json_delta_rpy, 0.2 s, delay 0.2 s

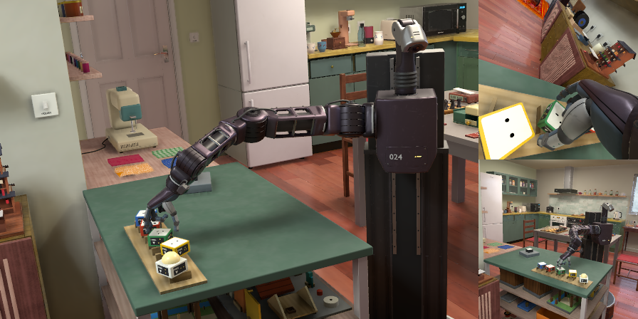R 469 -642 83, 0 0 -100, 8 -100 0, 41, tips 15 0 104, 18 79 105, 5 28 69, -10 79 102, -17 32 45. Base. Camera 1832 -26 667, -93 -26 -27, -25 97 -8

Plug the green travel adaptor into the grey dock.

{"arm": {"position": {"x": -7.6, "y": -3.8, "z": 0.3}, "rotation": {"roll": 0.0, "pitch": 0.0, "yaw": -0.2}}}
